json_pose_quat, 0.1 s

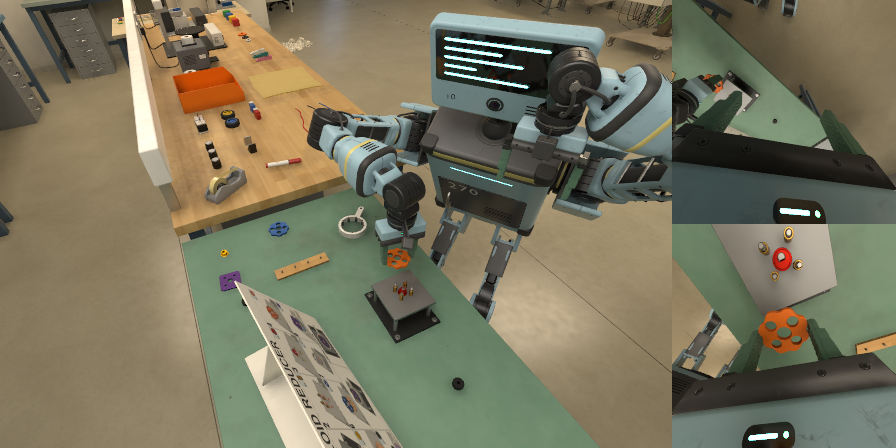R 479 -89 110, 0 0 -100, 76 -65 0, 62. L 378 137 363, 0 1 -100, 0 100 1, 110. Base. Camera 1067 167 809, -59 -45 -68, -57 82 -5
{"right": {"position": [0.479, -0.089, 0.110], "rotation": [0.000, 0.908, 0.420, -0.002], "gripper": 0.062}, "left": {"position": [0.378, 0.137, 0.363], "rotation": [0.001, 0.000, -1.000, -0.004], "gripper": 0.110}, "base": [0.000, 0.000, 0.000]}

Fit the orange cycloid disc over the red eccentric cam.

{"right": {"position": [0.521, -0.055, 0.130], "rotation": [-0.003, 0.887, 0.463, 0.001], "gripper": 0.053}, "left": {"position": [0.378, 0.137, 0.364]}}
